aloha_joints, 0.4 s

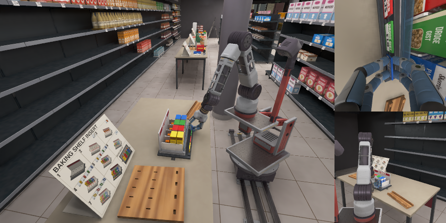R joints -5 25 130 -71 19 113, 789 -34 45, 33 -28 -90, 68 -59 43, 3, tips 18 -9 145, 18 10 147, -18 11 147, -18 -8 147. Torso joints 368. Base. Camera 1408 766 747, -41 -77 -49, -87 48 -4
[-0.086, 0.437, 2.267, -1.231, 0.326, 1.965, 0.02, 0.018, -0.009, 0.145, 0.018, 0.010, 0.147, -0.018, 0.011, 0.147, -0.018, -0.008, 0.147, 0.368, 0.000, 0.000, 0.000]

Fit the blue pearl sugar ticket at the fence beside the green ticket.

[-0.092, 0.422, 2.278, -1.328, 0.342, 2.044, 0.07, 0.018, -0.012, 0.145, 0.018, 0.013, 0.147, -0.018, 0.014, 0.147, -0.018, -0.011, 0.147, 0.368, 0.000, 0.000, 0.000]
